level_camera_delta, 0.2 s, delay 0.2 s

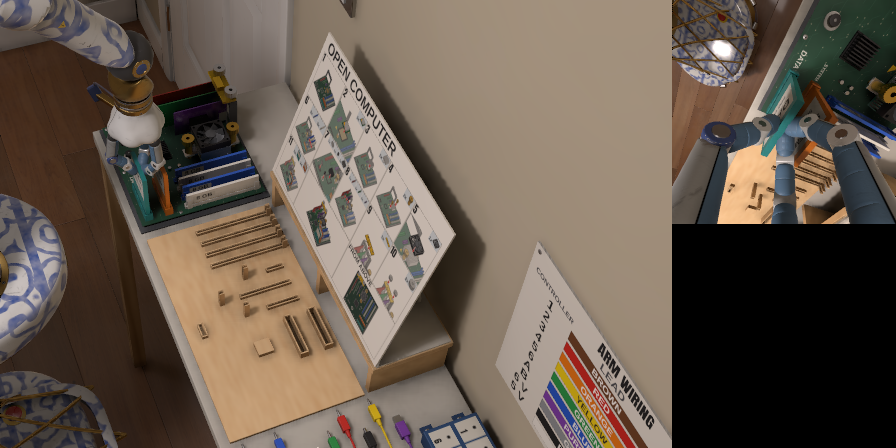R -237 1402 1210, 0 100 0, 92 0 38, 2, tips 0 -12 145, 7 5 144, -5 5 144. Base. Camera 1516, 5 78 62, 100 -6 0

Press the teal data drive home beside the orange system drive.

R500510500500500500516t500529480i490479488m511478486 B500500500
